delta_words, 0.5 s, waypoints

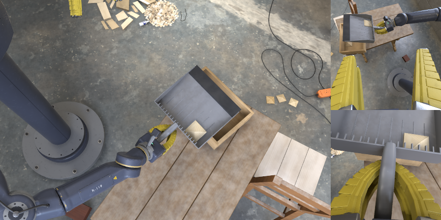R 48 1066 358, 62 44 65, 69 7 -72, 0. L -174 667 594, 32 73 -60, -78 -15 -61, 110. Camera 1926, 2 92 39, 100 -2 0

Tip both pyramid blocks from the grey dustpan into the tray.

R left 1 down 2 away 2 tipnear 3 tipleft 3 L right 0
